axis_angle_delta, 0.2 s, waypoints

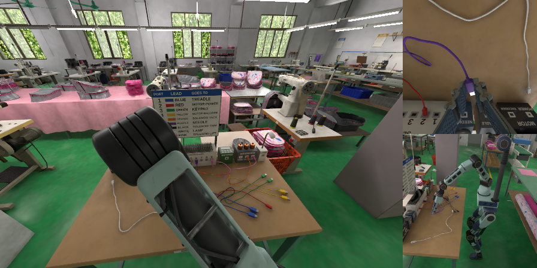R 520 352 127, 28 13 -95, -39 92 1, 17. Base. Head -6 32. Camera 9 126 723, 84 -9 -53, -10 -99 0

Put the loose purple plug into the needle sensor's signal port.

position: 5.5 1.7 -0.9; rotation: -0.01 -0.03 -1.00 14.6; gripper: 0.0
base: 0.0 0.0 0.0
head: 0.0 -0.1
